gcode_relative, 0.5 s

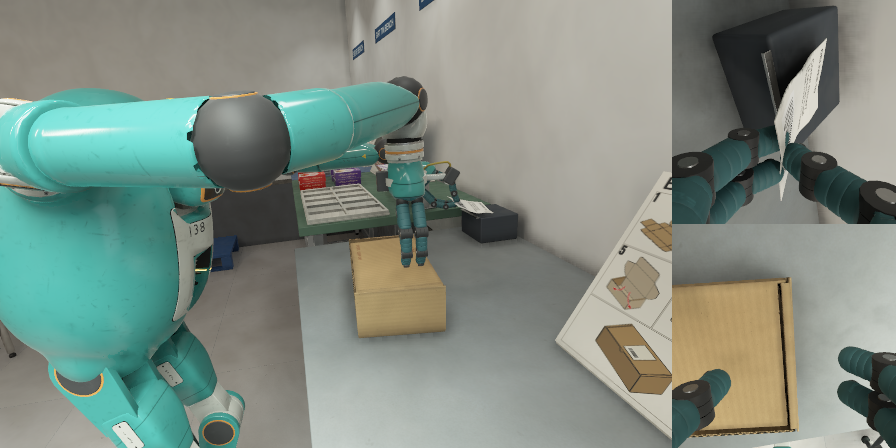R 532 -135 962, 1 0 -100, -2 -100 0, 65, tips 0 -42 146, 12 41 146, -12 41 147. L 744 314 918, 75 -19 -63, 62 -14 77, 0, tips 0 7 145, 12 -5 147, -12 -7 146. Base. Camera 425 -733 1197, -2 96 -29, 100 -1 -9

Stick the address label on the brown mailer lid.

T1 G91 G1 X0.0 Y0.0 Z0.0 A0.0 B0.0 C0.0 S66.0
T2 G91 G1 X-45.1 Y-4.1 Z57.3
